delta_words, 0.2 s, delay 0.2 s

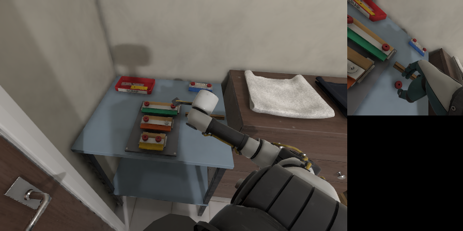R 111 563 531, 0 100 0, 11 0 99, 37, tips 15 21 124, 23 73 125, 7 73 125, -10 40 66, -21 39 59. Base. Head -39 44. Camera 611, 1 72 70, 100 -2 0

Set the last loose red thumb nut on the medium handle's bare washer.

R down 8 open 1t500500500i500500500m500500500r500500500l500500500 B500500500 E501500
